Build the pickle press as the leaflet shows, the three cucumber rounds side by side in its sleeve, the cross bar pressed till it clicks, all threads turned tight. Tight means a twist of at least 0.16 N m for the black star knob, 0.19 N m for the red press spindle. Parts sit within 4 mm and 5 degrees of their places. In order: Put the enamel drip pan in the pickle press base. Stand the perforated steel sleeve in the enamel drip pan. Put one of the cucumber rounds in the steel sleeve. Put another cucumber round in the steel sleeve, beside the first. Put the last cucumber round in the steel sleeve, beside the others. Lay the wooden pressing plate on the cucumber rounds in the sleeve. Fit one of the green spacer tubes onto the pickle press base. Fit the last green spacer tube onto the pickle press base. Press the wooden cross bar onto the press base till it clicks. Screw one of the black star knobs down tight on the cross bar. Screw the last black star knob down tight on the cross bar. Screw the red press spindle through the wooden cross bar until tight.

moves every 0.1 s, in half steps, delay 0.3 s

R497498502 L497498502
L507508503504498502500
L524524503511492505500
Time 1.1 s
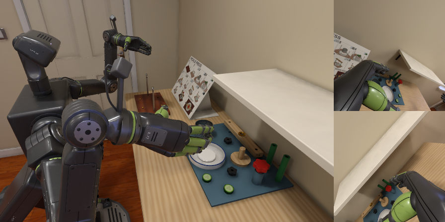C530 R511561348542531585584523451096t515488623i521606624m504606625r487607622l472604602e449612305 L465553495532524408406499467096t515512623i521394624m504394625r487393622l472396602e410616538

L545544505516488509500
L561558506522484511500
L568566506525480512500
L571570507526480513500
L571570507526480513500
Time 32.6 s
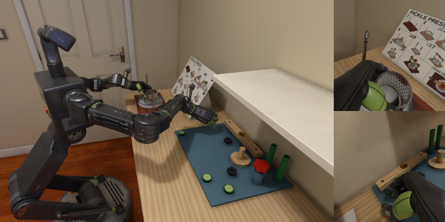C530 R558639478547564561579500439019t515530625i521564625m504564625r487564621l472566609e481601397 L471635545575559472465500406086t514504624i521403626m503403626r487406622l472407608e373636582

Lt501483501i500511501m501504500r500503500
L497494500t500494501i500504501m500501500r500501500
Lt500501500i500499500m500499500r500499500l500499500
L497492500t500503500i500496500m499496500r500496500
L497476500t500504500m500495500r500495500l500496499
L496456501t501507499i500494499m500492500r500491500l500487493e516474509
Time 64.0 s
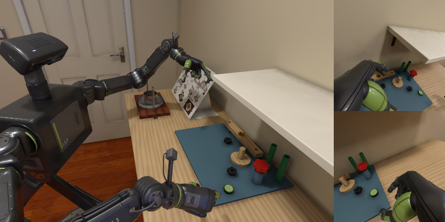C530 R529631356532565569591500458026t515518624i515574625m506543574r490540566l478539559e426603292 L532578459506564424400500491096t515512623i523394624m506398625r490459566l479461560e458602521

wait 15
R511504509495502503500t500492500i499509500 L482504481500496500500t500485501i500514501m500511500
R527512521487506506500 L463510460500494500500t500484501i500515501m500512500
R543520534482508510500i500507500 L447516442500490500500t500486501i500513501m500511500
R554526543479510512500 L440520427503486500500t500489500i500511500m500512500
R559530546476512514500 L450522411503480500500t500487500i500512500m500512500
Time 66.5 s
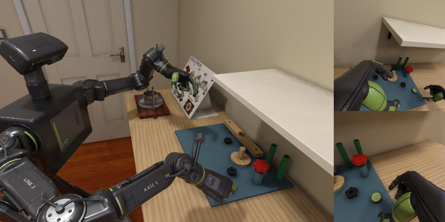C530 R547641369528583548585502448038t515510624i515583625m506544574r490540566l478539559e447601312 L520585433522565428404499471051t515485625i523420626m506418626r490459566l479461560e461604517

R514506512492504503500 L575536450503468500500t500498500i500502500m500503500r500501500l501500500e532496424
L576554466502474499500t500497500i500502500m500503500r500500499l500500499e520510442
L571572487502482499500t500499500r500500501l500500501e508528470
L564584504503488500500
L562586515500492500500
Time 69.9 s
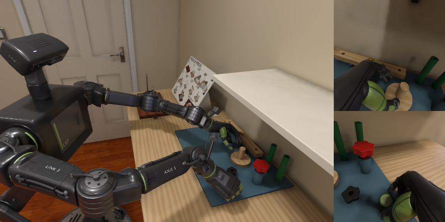C530 R556652374525591534581500442026t515518624i515574625m506544574r490540566l478539559e457602332 L574638421551568448429500430045t515483624i523423625m506424625r490459567l479461560e476619481

Rt500501500i500499500
R497494500m500500499r500500499l501500499
R497476500m500500498r500500498
R496452498500502500500t500503500i500497500
R488430486500510500500m500500498l500500499
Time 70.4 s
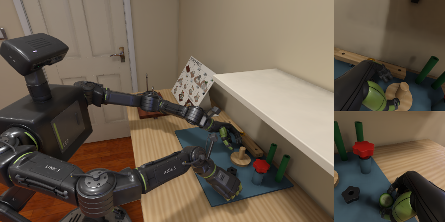C530 R556652374525591534581500442021t515521625i515571626m506544574r490540566l478539559e457602332 L574638421551568448429500430045t515483624i523423625m506424625r490459567l479461560e476619481

R481418477500520500500
R478414464500528500500i500497499
R475420461501530502500e491454487
R483452475501520502500e494468495
R493484493
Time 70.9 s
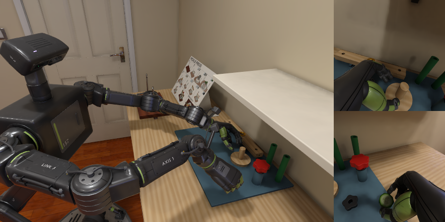C530 R554638372527591532577500436021t515521625i515571626m506544571r490540564l479539558e456596329 L574638421551568448429500430045t515483624i523423625m506424625r490459567l479461560e476619481

hold
hold
hold
hold
hold
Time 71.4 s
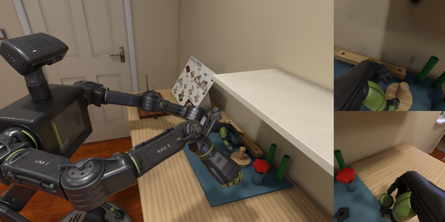C530 R551628366532591528566500425021t515521625i515570625m506544571r490540564l479539557e455589327 L574638421551568448429500430045t515483624i523423625m506424625r490459567l479461560e476619480

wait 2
R486462483500516500500 L508498487t500495500i500505500m500504500
R475426464500530500500 L518498473
R470414457500534500500 L518502470i500505500m500504500
R471422459500532500500 L516508477t500496500i500505500m500504500
R478436469498526501500 L510506486i500505500m500504500
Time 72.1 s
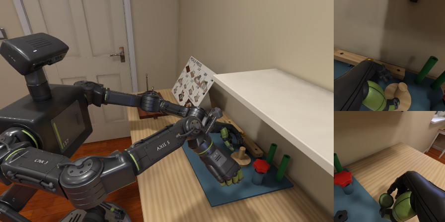C530 R550622364534591526560500420021t515521625i515570625m506544571r490540564l479539557e455588327 L575638419551568448429499430040t515481624i523426625m506425625r490459567l479461560e477618479

R485454479498520501500 Lt500496500i500505500m500504500
R491476491500510500500e497482507 Lt500496500i500505500m500504500
R496490498 Lt500496500i500505500m500504500
Lt500496500i500505500m500504500
Lt500496500i500505500m500504500
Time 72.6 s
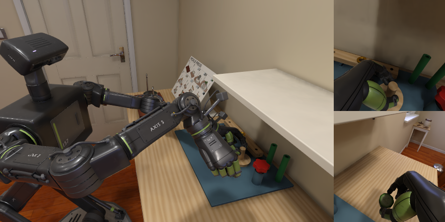C530 R545606354539591516539500408021t515521625i515570625m506544571r490540564l479539557e453578327 L579640414551568448429500430028t515475624i523433625m506432625r490459567l479461560e478617471

Lt500501500i500501500m500504501
Lt500501500m500504501
Li500500499m500505500
L498494501t500497499i500503499m500501499
L498476501t500492498i500505499m500502498r500500498l500500498
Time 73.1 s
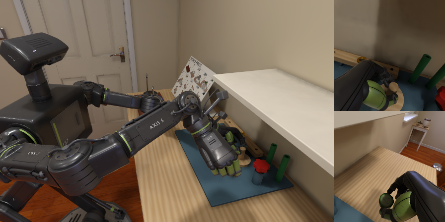C530 R544606354539591516539500408021t515521625i515570625m506544571r490540564l479539557e452577327 L579640414551568448429500430021t515473625i524437626m506437626r490459567l479461560e478617471

L493454500i500504500m500500499r500500497l501500497
L472438498t501494499m500501500e504476517
L448434495i499504499r500500497l501500497e502480528
L429434493500502500500t502494499i499506498m500502499r500500497e497484538
L419440493500504500500t502493499i499507498m500503499l500500498
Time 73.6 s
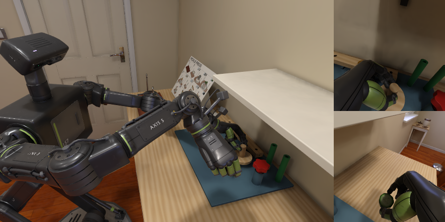C530 R545606354539591516539500408021t515521625i515570625m506544571r490540564l479539557e452577327 L578634414551568448429499430018t514472624i524438626m506440625r490459564l479461558e478615472

L415440491500504500500t502492498r500500497l500499498
L414440489500504500500m500501500l500499498
L414440492500504500500r500499497
L416438495500504500500l500499498e500476517
L424434509500506500500
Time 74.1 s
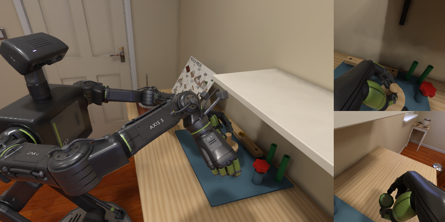C530 R544606354539591516539500408021t515521625i515570625m506544571r490540564l479539557e452577327 L558617412550568447427500431017t514472624i524439626m506441625r490460560l479460554e478611482

L438430526500506500500
L467430550501506502500t503492499r499499499
L496432568501506502500
L517442576498506501500
L525450575498506501500e482478547
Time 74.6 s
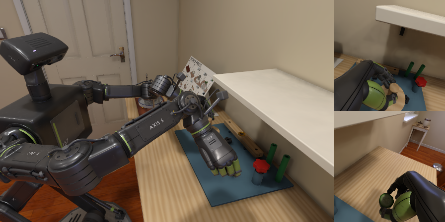C530 R544606354539591516539500408021t515521625i515570625m506544571r490540564l479539557e452577327 L538600416548568445424501435017t514471624i524439626m506440625r490459558l478459552e477606489

L523462562500506500500
L515472543
L507484520
L501492504
hold
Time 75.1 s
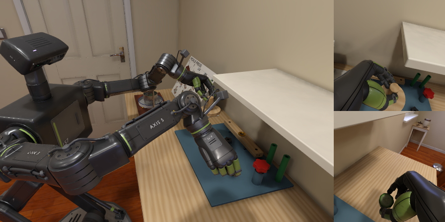C530 R545606355539591516539500408021t515521625i515570625m506544571r490540564l479539557e452577327 L543587434544568442421500439017t515471625i524439626m506440625r490458557l478459552e472600501

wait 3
L496498498
hold
L496498498
hold
hold
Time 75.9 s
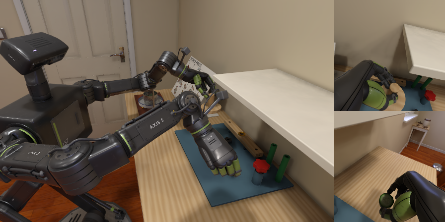C530 R545606354539591516539500408021t515521625i515570625m506544571r490540564l479539557e452577327 L544586436545568442421500439017t515471625i524439626m506440625r490458557l478459552e472599502

hold
B498504502
B494510506
B490518510
B486525513
B482532517
B478537521
